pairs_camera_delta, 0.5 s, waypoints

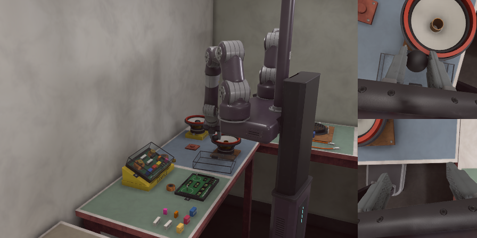R 463 20 1966, -32 85 42, 31 -32 89, 94. L 198 92 1845, 19 62 76, 94 9 -32, 35. Base. Camera 828, -2 -95 -32

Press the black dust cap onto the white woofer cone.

R: position x=+0 y=+0 z=+0 | L: position x=+64 y=-9 z=+72 rotation rx=+2.6 ry=+13.4 rz=+3.0 grip=-10 | base forward=+0 left=+0 turn_left=+0.0
